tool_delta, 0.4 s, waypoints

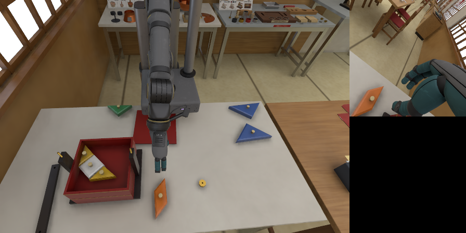R -21 502 239, -1 100 0, -5 0 -100, 33, tips 12 16 104, 20 62 105, 5 62 105. Base. Camera 754, 3 77 64, 100 -4 0

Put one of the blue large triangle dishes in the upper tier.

R641426543500501505501t500500500i500501500m500500500 B500500500
